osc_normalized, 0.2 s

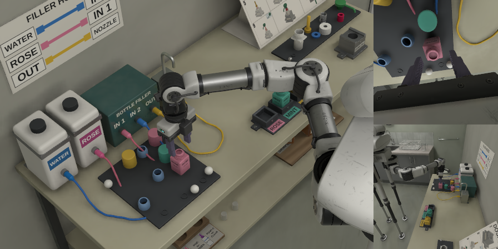R 739 -96 107, -1 -1 -100, -19 -98 1, 55. Base. Camera 32 884 1426, 40 -58 -72, -86 -51 -7

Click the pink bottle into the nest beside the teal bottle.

[0.005, 0.018, -0.006, 0.000, 0.000, 0.000, 0.00, 0.000, 0.000, 0.000]
